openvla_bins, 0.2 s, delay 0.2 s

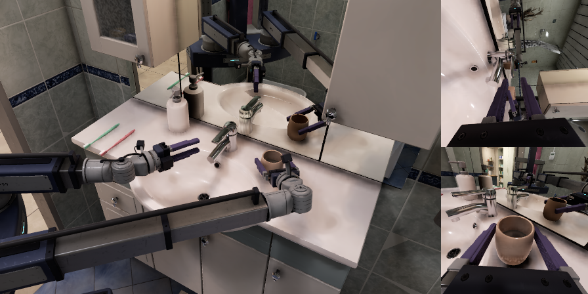R 164 42 1136, -20 -40 90, 98 -12 16, 80. L -80 -4 1114, 83 -30 46, 5 -80 -60, 27. Camera 804, 1 -78 -63

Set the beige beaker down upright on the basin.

129 129 125 129 128 128 255 128 128 128 128 128 128 86
